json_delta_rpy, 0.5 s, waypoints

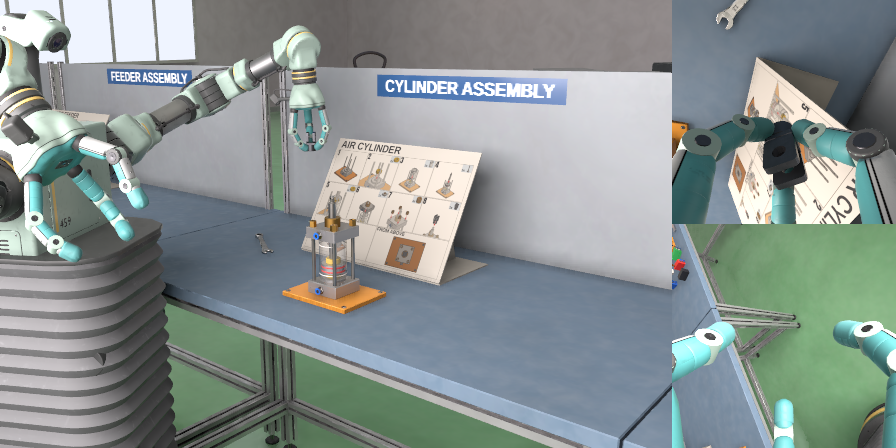R 445 -480 307, 65 -11 -75, -74 13 -66, 86, tips 0 -51 147, 45 25 147, -45 25 147. L 432 523 260, 8 4 -100, -27 96 1, 17, tips 0 15 146, 16 -9 146, -14 -8 146. Base. Camera 860 -1203 504, -20 95 -24, 98 21 -2

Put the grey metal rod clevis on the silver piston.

{"right": {"position": {"x": 0.0, "y": -0.3, "z": 0.1}, "thumb": {"thumb_x": 0.0, "thumb_y": -0.5, "thumb_z": 0.1}, "index": {"index_x": -0.2, "index_y": -0.2, "index_z": 0.0}, "middle": {"middle_x": -0.6, "middle_y": 0.0, "middle_z": 0.1}}, "left": {"position": {"x": 67.5, "y": -189.5, "z": 0.7}, "rotation": {"roll": 0.4, "pitch": -1.3, "yaw": 37.4}, "grip": 0.02, "thumb": {"thumb_x": 0.0, "thumb_y": -14.9, "thumb_z": -7.9}, "index": {"index_x": -18.8, "index_y": 10.2, "index_z": -11.0}, "middle": {"middle_x": 17.0, "middle_y": 10.9, "middle_z": -10.9}}, "base": {"forward": 0.1, "left": -0.1, "turn_left": 0.0}}
